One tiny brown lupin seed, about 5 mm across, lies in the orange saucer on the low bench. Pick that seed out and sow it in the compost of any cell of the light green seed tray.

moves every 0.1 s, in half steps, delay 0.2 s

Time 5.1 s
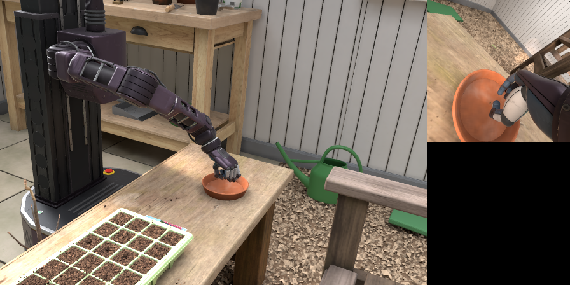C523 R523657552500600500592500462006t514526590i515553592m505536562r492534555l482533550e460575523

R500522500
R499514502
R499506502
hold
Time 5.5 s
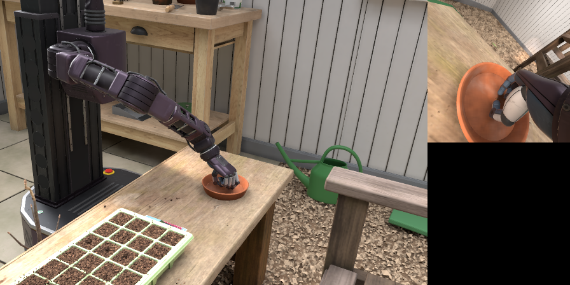C523 R523663552500600500592500462006t514526590i515553591m505536562r492534555l482533550e460579523

hold
Ri499500501
R498504499
hold
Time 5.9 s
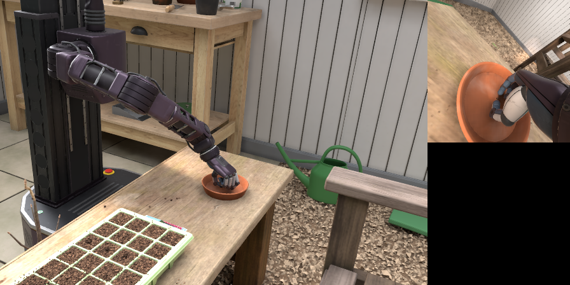C523 R523663552500600500592500462006t514526590i515553591m505536562r492534555l482533550e460580523

Ri499501501
Rt500505501i500496501
R497502501
Rt500504500
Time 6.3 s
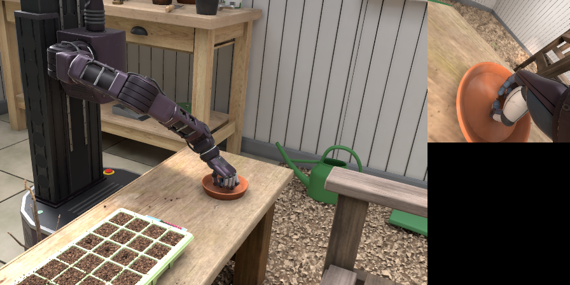C523 R523663552500600500593500462006t514526590i515552591m505536562r492534555l482533550e460580523

Rt500503500i500496501
Ri500496501
Rt500503500i500496500
R497504501t500504500i500496500
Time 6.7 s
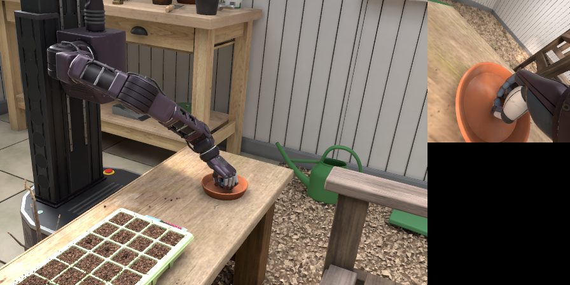C523 R523663552500600500592500462000t514531591i515547591m505536562r492534555l482533550e460580523

Rt500504500
Rt500504500
Rt500501499i500498499
Rt501503497i501496497m500500498r500500498l501500498
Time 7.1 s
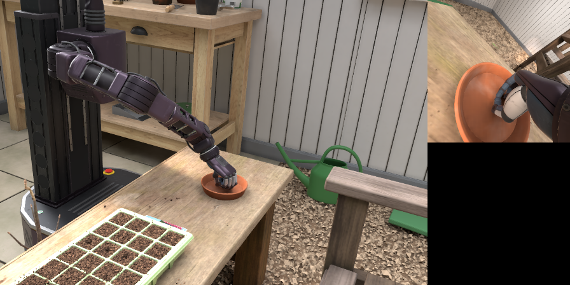C523 R523663552500600500592500462000t514534591i516545592m505536562r492534555l482533550e460580523

Rm500500497
R499502502t501504498i501496498r500500497
Rm500500497l501500498
hold
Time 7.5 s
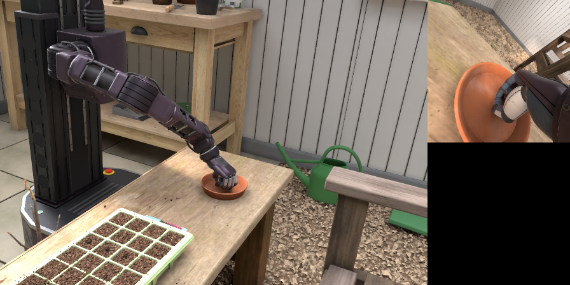C523 R523663552500600500592500462000t515533590i516544591m505536560r492534554l482533548e460580523

Ri500496499m500500497r500500498l500500498
hold
R500498500
R500496500t501504498i501497499m500501498r500501498l500501499
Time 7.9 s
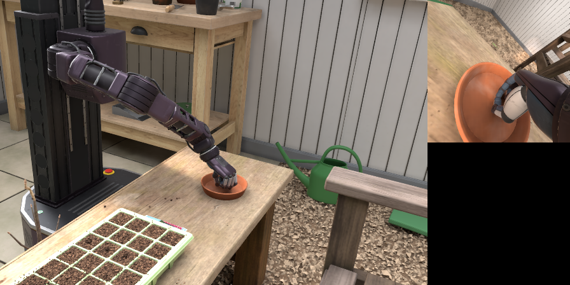C523 R523663552500600500592500462000t514533590i516544591m505537557r492534551l483533546e460580523

R499490502m500501499
R499482502t500503499i500498499r500501499
R499478502m500500501r500501500
R500476500m500499502r500500501
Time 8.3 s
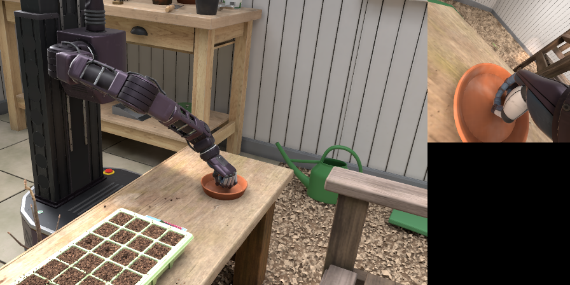C523 R523662552500600500593500462000t515533591i516544592m505537555r492534549l482534545e460579523

R499476502l500500501
R499478502
R499482502
R499488502
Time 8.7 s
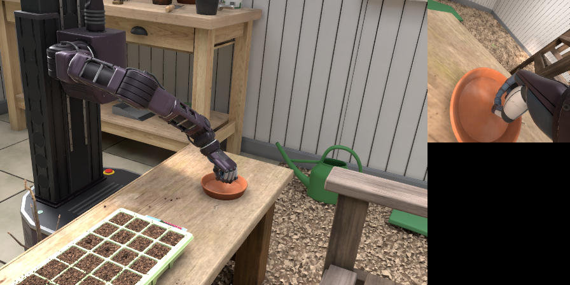C523 R523657552500600500593500462000t514533591i516544592m505536557r492534550l482534546e459576522

hold
hold
hold
R495488491
R488478480500502500500
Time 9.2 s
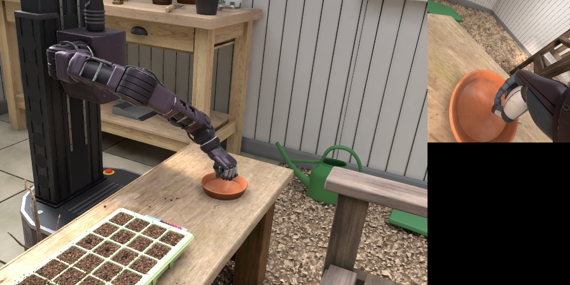C523 R523655552500600500592500462000t514533591i516544592m505536557r492534550l482534546e459574522

R479468466500510500500
R471464454500518500500
R461462435500526500500
R451464421500530500500
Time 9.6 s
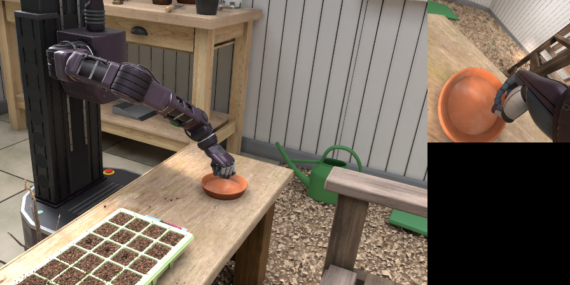C523 R520650547500600500591500458000t514533591i516544592m505536557r492534550l482534546e456571518

R446468412500532500500
R447474411500532500500e444474457
R447480411499532502500e444480461
R447482411499532502500e440486461
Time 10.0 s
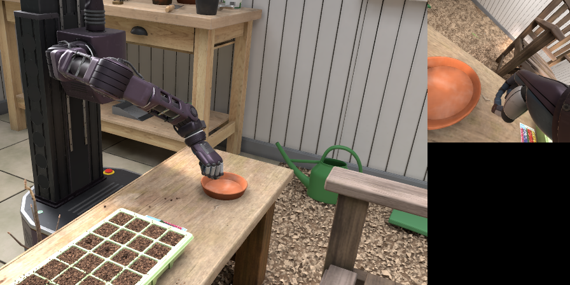C523 R509644530501600500580500440000t514533591i516544592m505536557r492534550l482534546e446566508

R445486410500532500500e435494462
R445490410500532500500e436496466
R446494408499532502500e440498472
R446496408499532502500
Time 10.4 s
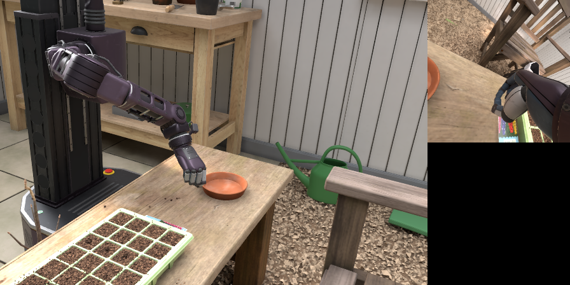C523 R498640511501600501564500423000t514533591i516544592m505536557r492534550l482534546e433563500

R446498408498532499500e435516475
R446502408498532499500e436522477
R447508411499532502500
R450512418499530502500
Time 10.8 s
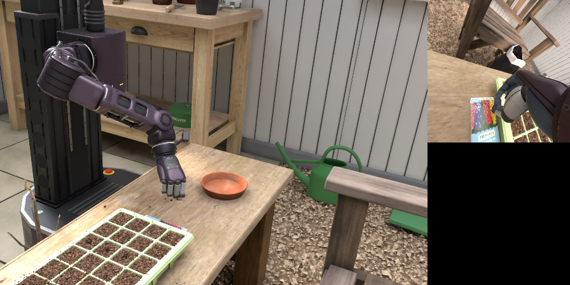C523 R487640492501600500545500410000t514533591i516544592m505536557r492534550l482534546e420564495

R458514432500524500500
R467514446498518499500
R478512463
R485510477
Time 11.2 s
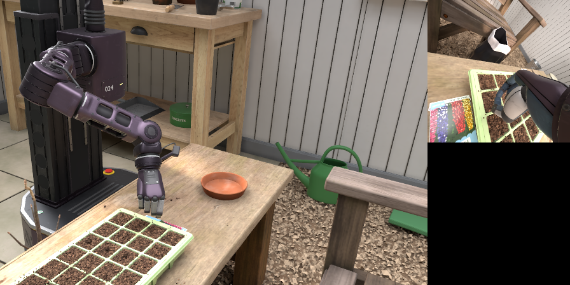C523 R477643476500600501527501404000t514533591i516544592m505536557r492534550l482534546e411567492

R493506491500500500500
hold
hold
hold
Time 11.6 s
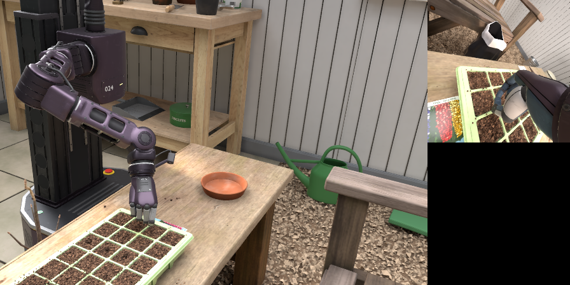C523 R474645472500600500524500403000t514533591i516544592m505536557r492534550l482534546e408568492

R507506505
R512516507
R512526507
R508532507498498499500
R505528504
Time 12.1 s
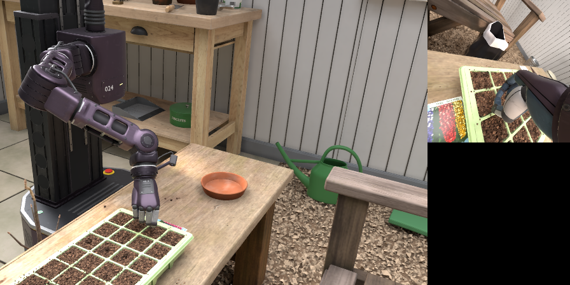C523 R476647472500600500524500403000t514533591i516544592m505536557r492534550l482534546e410569492

R501524503
R501516503e499522502
R501508503e492522499
hold
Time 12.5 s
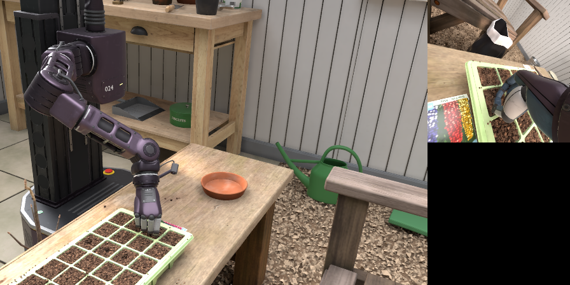C523 R477653473500600500525499403000t514533591i516544592m505536557r492534550l482534546e413572493

hold
R499500502
hold
hold
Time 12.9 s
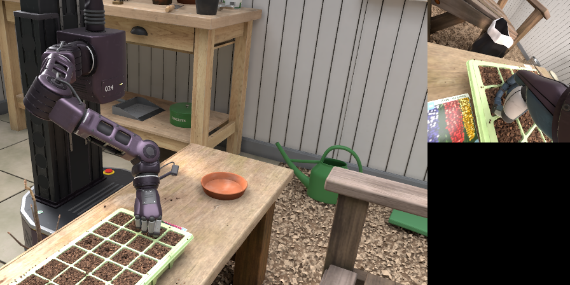C523 R477654473500600500525499403000t514533591i516544592m505536557r492534550l482534546e412575492

hold
hold
hold
hold
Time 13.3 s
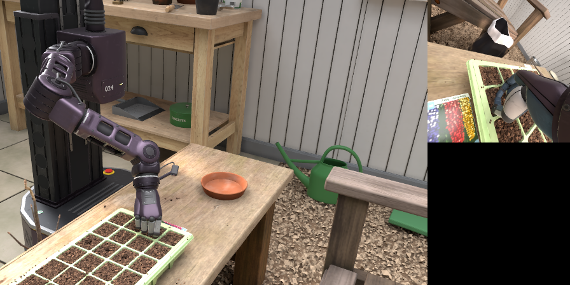C523 R477654473500600500525499403000t514533591i516544592m505536557r492534550l482534546e412575492

hold
hold
hold
hold
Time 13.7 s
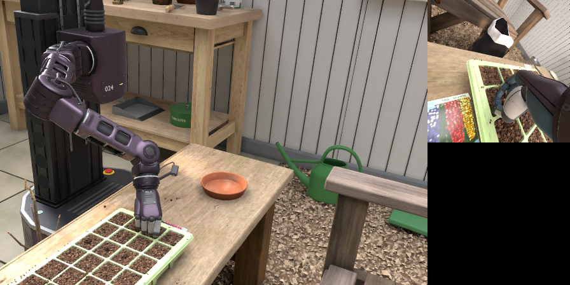C523 R477654473500600500525499403000t514533591i516544592m505536557r492534550l482534546e412575492

hold
Rt500501499i500499499m500500502r500500501l500500501
Rt500498499i500503499r500500503
Rt500496500i499505500l500500502
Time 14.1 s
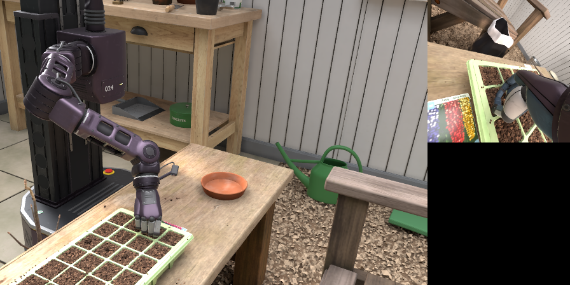C523 R477654473500600500525499403000t514533591i516544592m505536557r492534550l482534546e412575492

Rm500500502r499500503
Rt500497501r500499503l501499503
R500498500t500496501i500503501m500500502r500500502
R500492500m500500502r500500501l500500501
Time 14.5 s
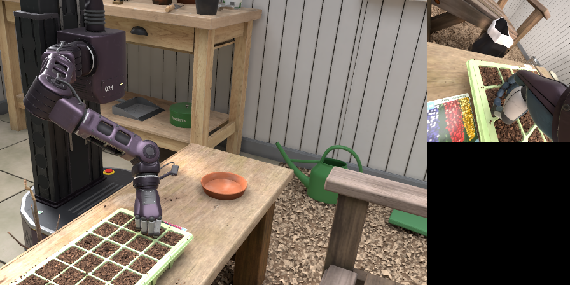C523 R477654473500600500525499403000t515531590i515548591m505536559r492534554l482534548e412575492

R499484502t499492500i499507500
R499474502i499507500m500500502
R500466500
R500454500t499496500i499505500
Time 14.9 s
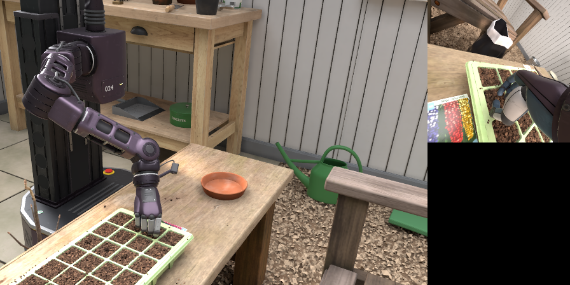C523 R477652473500600500525500403006t515526591i515552592m506536561r492534555l482533550e412574492

R501442503t499494500i499506500
R499436502t499493501i499507500
R499436502t500495500
R500444500t500495500i500505500
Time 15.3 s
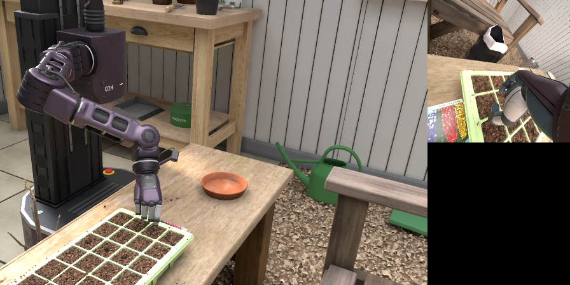C523 R477642473501600500525499403016t513519590i514560592m506536563r492534555l482533550e409571492

R502452501
R501464503
R499476502
R499488502
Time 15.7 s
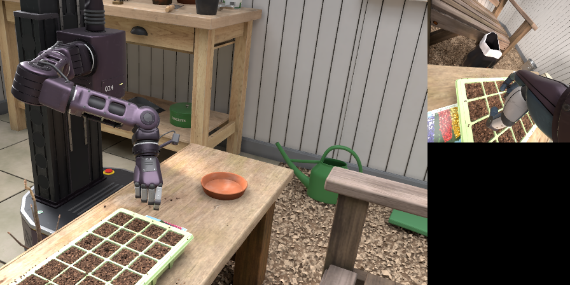C523 R477631473501600500525499403024t513514591i514565592m506536563r492534555l482533550e406567492

hold
hold
R500498500
hold
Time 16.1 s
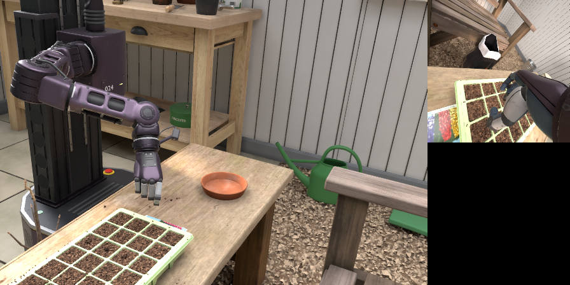C523 R477629473500600500525499403025t513513591i514566592m506536563r492534555l482533550e405566492

hold
hold
hold
hold
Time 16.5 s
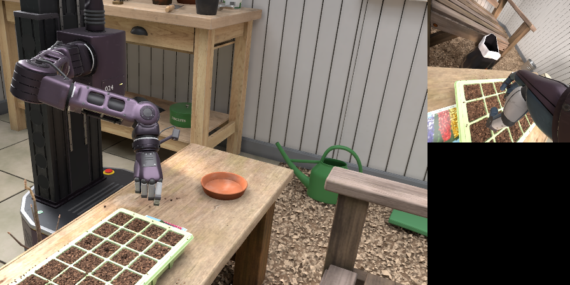C523 R477629473500600500525499403025t513513591i514566592m506536563r492534555l482533550e405566492

hold
hold
hold
hold
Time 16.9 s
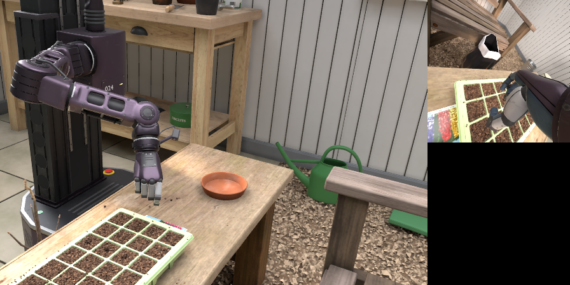C523 R477629473500600500525499403025t513513591i514566592m506536563r492534555l482533550e405566492

hold
hold
hold
hold
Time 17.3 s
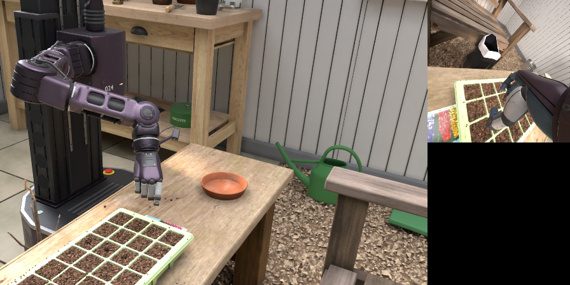C523 R477629473500600500525499403025t513513591i514566592m506536563r492534555l482533550e405566492

hold
hold
hold
hold
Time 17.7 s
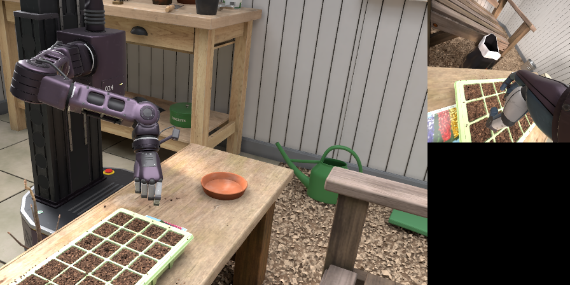C523 R477629473500600500525499403025t513513591i514566592m506536563r492534555l482533550e405566492

hold
hold
hold
hold
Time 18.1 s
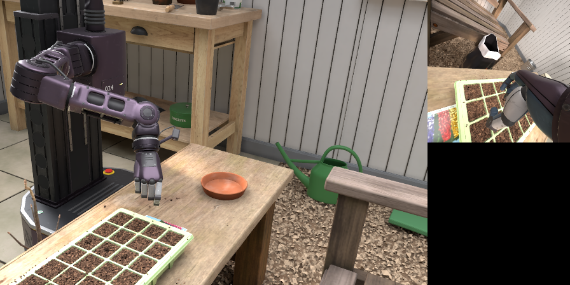C523 R477629473500600500525499403025t513513591i514566592m506536563r492534555l482533550e405566492

hold
hold
hold
hold
hold
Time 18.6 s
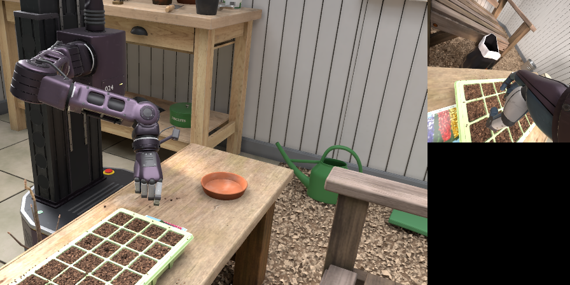C523 R477629473500600500525499403025t513513591i514566592m506536563r492534555l482533550e405566492

hold
hold
hold
hold
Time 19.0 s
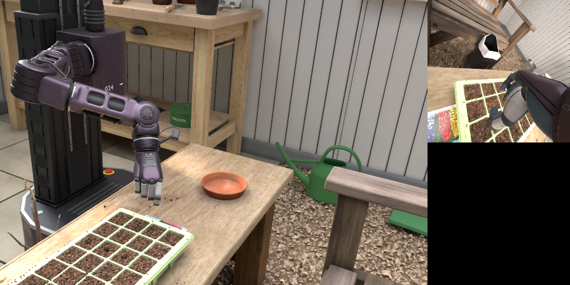C523 R477629473500600500525499403025t513513591i514566592m506536563r492534555l482533550e405566492

done
